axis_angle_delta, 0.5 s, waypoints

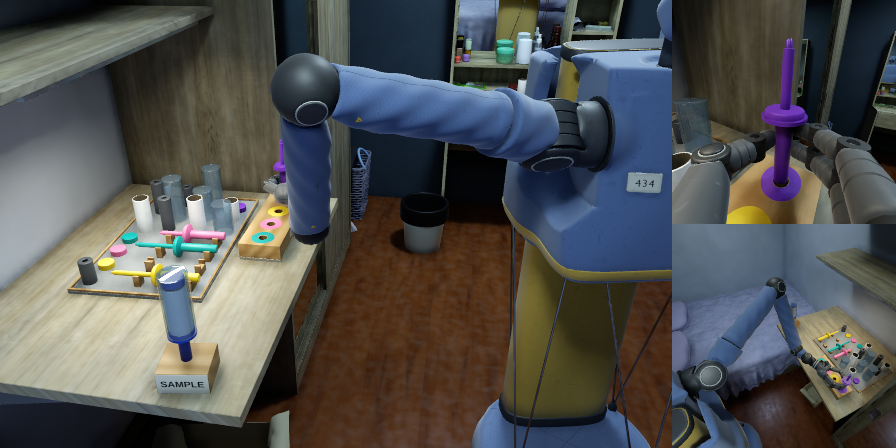R -289 -832 979, -96 -26 -10, -26 97 0, 15, tips 0 -20 176, 15 17 177, -15 18 177. Base. Camera 1242 -714 1658, -88 1 -48, 3 100 -2

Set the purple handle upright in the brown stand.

position: -0.1 0.0 -3.9; rotation: 0.96 -0.26 -0.12 0.1; gripper: 0.1; thumb: 0.0 2.8 -1.3; index: 0.0 -2.1 -0.9; middle: 0.0 -2.2 -0.9
base: 0.0 0.0 0.0
